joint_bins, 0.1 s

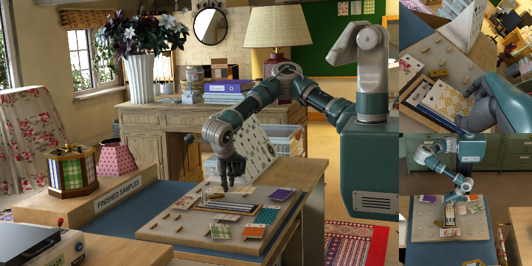R joints 118 28 -123 105 -84 101 -23, 494 -155 100, 0 0 -100, 1 -100 0, 23, tips 15 21 125, 15 73 126, 6 45 62, -10 42 56, -22 42 51. Torso joints 558. Camera -43 1227 597, 40 -89 -21, -91 -40 -6

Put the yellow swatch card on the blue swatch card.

128 127 128 127 126 127 128 21 128 128 128 128 128 128 128 128 128 128 128 128 128 128 128 128
